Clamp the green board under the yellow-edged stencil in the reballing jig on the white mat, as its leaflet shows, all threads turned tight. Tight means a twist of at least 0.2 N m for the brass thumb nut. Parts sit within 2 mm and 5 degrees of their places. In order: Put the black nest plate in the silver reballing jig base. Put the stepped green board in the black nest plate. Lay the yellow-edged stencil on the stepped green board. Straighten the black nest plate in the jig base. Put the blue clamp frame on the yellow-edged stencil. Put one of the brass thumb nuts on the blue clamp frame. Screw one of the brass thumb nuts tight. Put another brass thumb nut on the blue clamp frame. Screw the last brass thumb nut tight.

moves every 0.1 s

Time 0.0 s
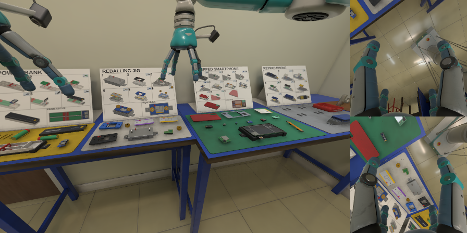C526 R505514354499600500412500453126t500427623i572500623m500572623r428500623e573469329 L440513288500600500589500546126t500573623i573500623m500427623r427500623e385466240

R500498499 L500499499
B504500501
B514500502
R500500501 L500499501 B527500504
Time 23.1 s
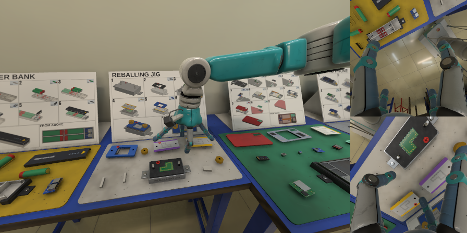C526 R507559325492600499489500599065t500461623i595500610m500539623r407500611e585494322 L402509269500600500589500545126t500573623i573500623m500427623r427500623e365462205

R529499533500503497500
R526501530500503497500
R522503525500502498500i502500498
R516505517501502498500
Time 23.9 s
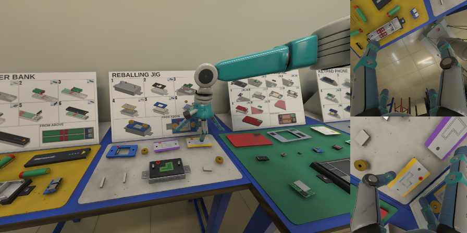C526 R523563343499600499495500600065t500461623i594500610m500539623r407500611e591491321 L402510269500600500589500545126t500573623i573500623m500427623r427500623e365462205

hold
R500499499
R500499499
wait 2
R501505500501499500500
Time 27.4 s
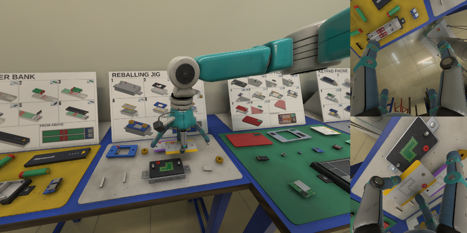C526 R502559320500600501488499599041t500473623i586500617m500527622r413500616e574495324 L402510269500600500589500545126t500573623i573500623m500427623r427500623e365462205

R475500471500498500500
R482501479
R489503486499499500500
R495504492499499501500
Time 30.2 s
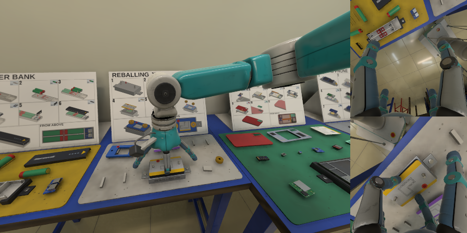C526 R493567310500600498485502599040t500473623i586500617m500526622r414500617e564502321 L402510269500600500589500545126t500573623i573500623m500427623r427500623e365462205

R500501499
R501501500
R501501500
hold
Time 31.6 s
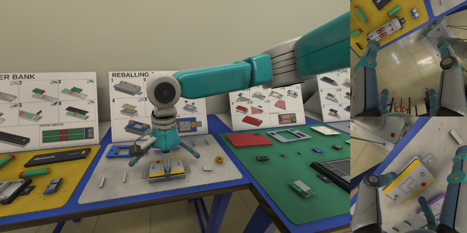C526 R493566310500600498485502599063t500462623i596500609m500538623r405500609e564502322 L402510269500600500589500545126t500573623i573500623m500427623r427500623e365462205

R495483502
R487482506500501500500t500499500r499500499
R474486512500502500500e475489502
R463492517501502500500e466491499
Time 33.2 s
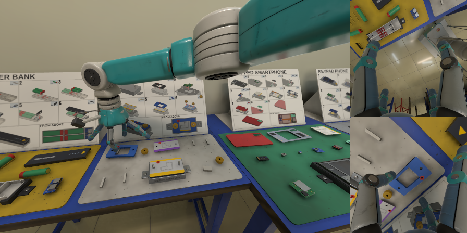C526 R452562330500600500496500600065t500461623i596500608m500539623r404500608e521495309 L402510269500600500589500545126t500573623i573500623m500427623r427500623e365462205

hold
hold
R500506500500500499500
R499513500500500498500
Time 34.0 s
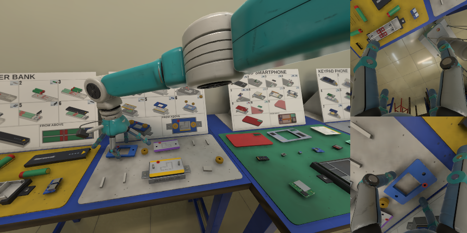C526 R452571330503600500496501600065t500461623i596500608m500539623r404500608e516498304 L402510269500600500589500545126t500573623i573500623m500427623r427500623e365462205

R500503499
hold
hold
hold
Rt500509500m500492500
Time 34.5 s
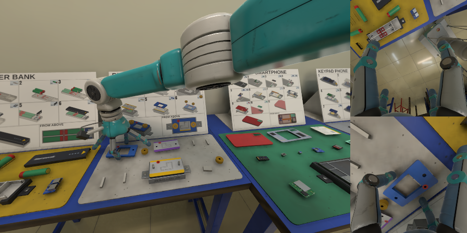C526 R452572330503600500496500600064t500461623i596500608m500539623r404500608e515498303 L402510269500600500589500545126t500573623i573500623m500427623r427500623e365462205

Rt500512500m500488500
Rt500512500m500488500
Rt500502499m500497499
Rt500505497i498500501m500493497r502500502
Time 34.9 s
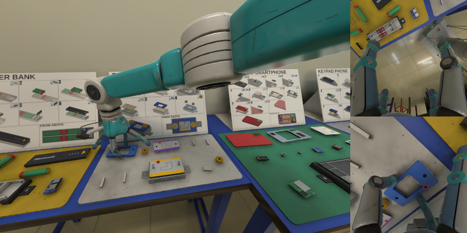C526 R452572330503600500496500600050t500469624i596500609m500533623r404500608e515498303 L402510269500600500589500545126t500573623i573500623m500427623r427500623e365462206

Ri496500503m500492497r504500503
R500498499t500507498i495500504m500491498r505500504
R500497499i495500504r505500504
R500493499t500505499i495500504m500492498r504500503
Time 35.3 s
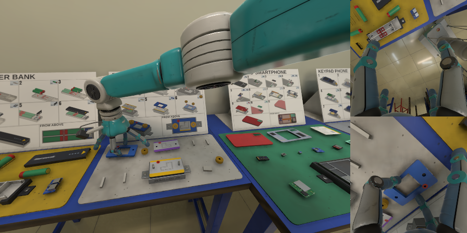C526 R452571330503600500496500600042t500473622i590500613m500528622r409500613e515498303 L401510269500600500589500545126t500573623i573500623m500427623r427500623e365462205

R501487499t500506498i495500504m500491497r505500504
R503481498t500507498i494500504m500490497r506500504
R506475497500499500500i494500504r506500504
R514475493500498500500i494500503r506500503e525491523
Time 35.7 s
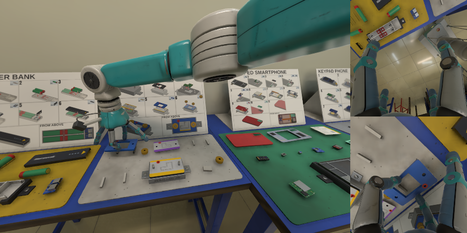C526 R454562329503600500495500600042t500473622i584500618m500528622r415500617e520496308 L401510269500600500589500545126t500573623i573500623m500427623r427500623e365462205

R526480487500498500500i495500503r506500503e537495527
R536486482500498500500i495500503r506500503e544499526
R541492479500498500500i495500502
R544497477499498500500
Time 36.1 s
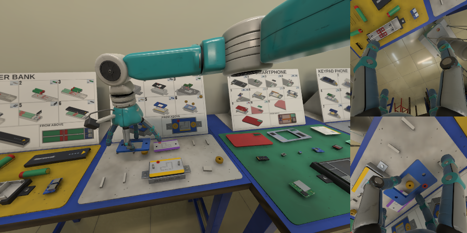C526 R470558321503600501491499600042t500473622i577500621m500528622r421500620e538494319 L401510269500600500589500545126t500573623i573500623m500427623r427500623e365462205

R545499477499498500500i498500501r503500502
R543499478500497500500
R539500480
R532501483499498499500i498500501r502500501
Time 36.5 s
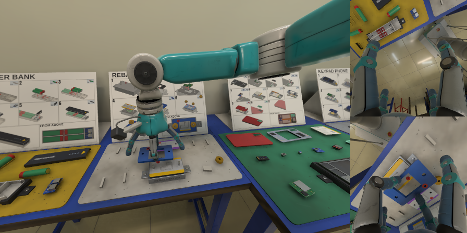C526 R487558313502600501488499599042t500473622i577500622m500528622r424500622e556497323 L401510269500600500589500545126t500573623i573500623m500427623r427500623e365462205

R523502487499497500500
R515503492500497500500
R508504496
R503504498
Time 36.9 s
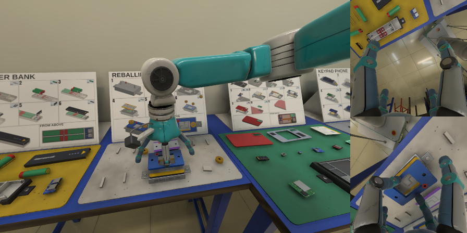C526 R493560310502600501485500599042t500473622i575500622m500528622r425500622e563498323 L401510269500600500589500545126t500573623i573500623m500427623r427500623e365462205

hold
hold
hold
R500501500
R500504500
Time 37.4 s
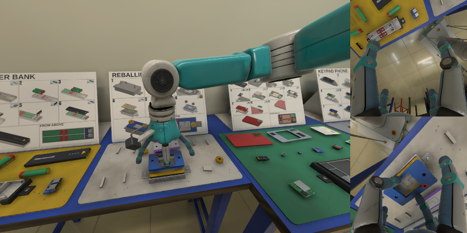C526 R493561310502600501485500599042t500473622i575500622m500528622r425500622e563499323 L402510269500600500589500545126t500573623i573500623m500427623r427500623e365462205

R500505499499500500500
R500504499
R500504499
R500504499
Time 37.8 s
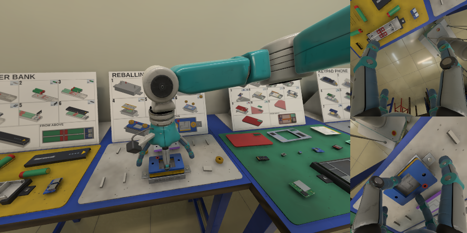C526 R493564310502600500485501599042t500473622i575500622m500528622r425500622e563500322 L402510269500600500589500545126t500573623i573500623m500427623r427500623e365462205

R500503500
R500501500
R501500499
R501500498
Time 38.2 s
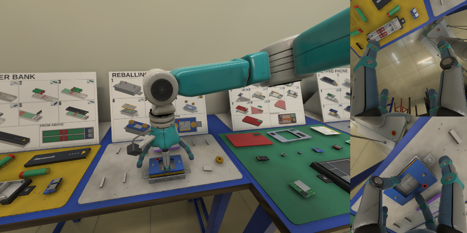C526 R493565310502600500485501599042t500473622i575500622m500528622r425500622e563501322 L402510269500600500589500545126t500573623i573500623m500427623r427500623e365462205

R500500499
R500500500
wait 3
R501500499
hold
R501500499
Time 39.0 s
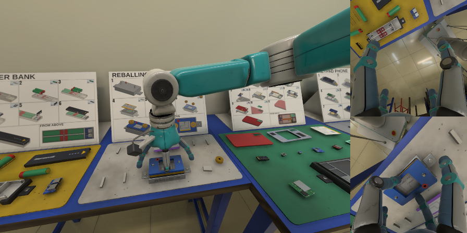C526 R493565310502600500485501599042t500473622i575500622m500528622r425500622e563501322 L402510269500600500589500545126t500573623i573500623m500427623r427500623e365462205

R502501498
R502501499
R501501500
hold
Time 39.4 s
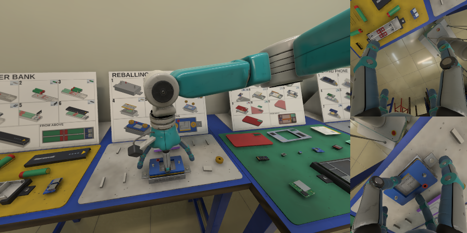C526 R493566310502600500485501599042t500473622i575500622m500528622r425500622e563501322 L402510269500600500589500545126t500573623i573500623m500427623r427500623e365462205

R499499498
hold
R501499500
hold
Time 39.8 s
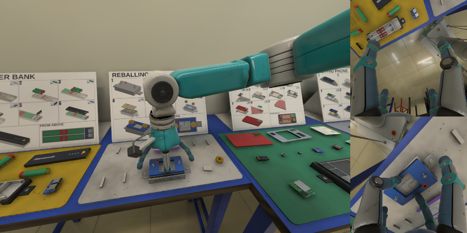C526 R493566310502600500485501599042t500473622i575500622m500528622r425500622e563501322 L402510269500600500589500545126t500573623i573500623m500427623r427500623e365462205

hold
R500498499
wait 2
R500499500
R500500500
R501500499
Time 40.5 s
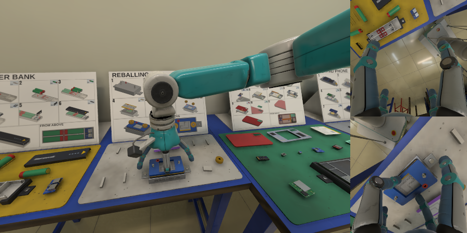C526 R493566310502600500485501599042t500473622i575500622m500528622r425500622e563501322 L402510269500600500589500545126t500573623i573500623m500427623r427500623e365462205

R501500499
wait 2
R500499499
Rt500499501m500497500
Rt500483505i499500500m500511503r501500500
Rt500467504i498500501m500529504r502500501
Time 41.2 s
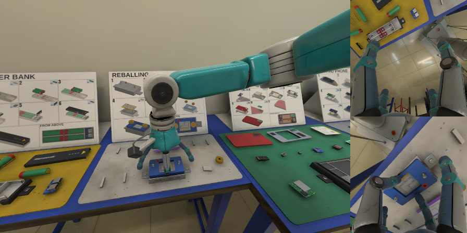C526 R493566310502600500485501599042t500472623i575500622m500528623r425500622e563501322 L402510269500600500589500545126t500573623i573500623m500427623r427500623e365462205

R501500499t500461500i498500501m500543500r502500501
Rt500473497
Rt500486496m500519496
Rt500493498
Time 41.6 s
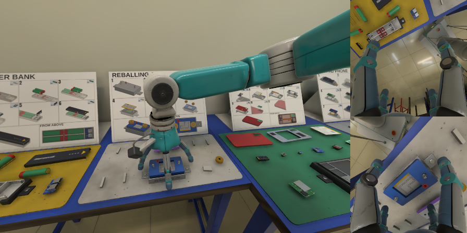C526 R493567310502600500485501599123t500432625i573500623m500568625r427500623e563502322 L402510269500600500589500545126t500573623i573500623m500427623r427500623e365462205

Rt500495499
Rt500503500i496500500m500497500r505500500
R500496499t500512500i488500500m500488500r512500500
R500492499i489500500r512500500
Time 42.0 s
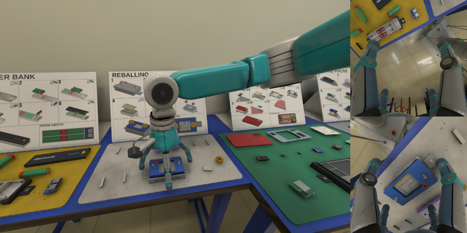C526 R493566309502600500485501599121t500433624i567500624m500567624r433500624e563501322 L402510269500600500589500545126t500573623i573500623m500427623r427500623e365462205

R500488500t500509499i490500499m500490499r511500499e500492503
R500486500500498500500t500506499i490500499m500490499r511500499e500490504
R497483502500489500500t500506500i489500500m500489500r512500500
R494482506500479500500t500505500i488500500m500488500r513500500
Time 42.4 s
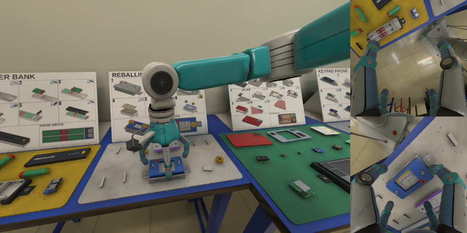C526 R492561310502600500478501598096t500444623i554500623m500553623r448500623e562497323 L402510269500600500589500545126t500573623i573500623m500427623r427500623e365462205

R489484510500468501500t500506500i488500500m500488500r513500500
R486490512500461501500t500508500i488500500m500488500r512500500
R484494513500458500500t500509500i488500500m500488500r512500500
R484495514499457500500t500509500i488500500m500488500r512500500
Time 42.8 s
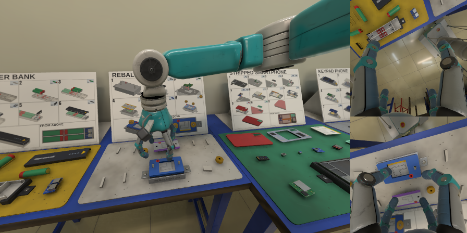C526 R488556315501600501436500577076t500451623i541500623m500541623r461500623e557492324 L402509269500600500589500545126t500573623i573500623m500427623r427500623e365462205

R484496515499457500500t500508500i488500500m500488500r511500500
R484498515500457500500t500512500i495500500m500495500r505500500e486490500
R483500514500457501500t500512500i495500500m500495500r504500500e484492499
R483501514499457500500t500512500i496500500m500496500
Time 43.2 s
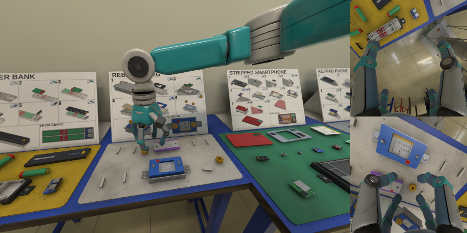C526 R480556321500600501403500522053t500464623i530500623m500530623r471500623e551488324 L402509269500600500589500545126t500573623i573500623m500427623r427500623e365462205

R484503514499457500500t500502499i494500499m500494499r506500499
R485505513500457501500t500504498i488500497m500489497r511500497
R489508510500456500500t500502500i498500500m500498500r501500500
R492510507500457500500t500506500i496500499m500496499r503500499
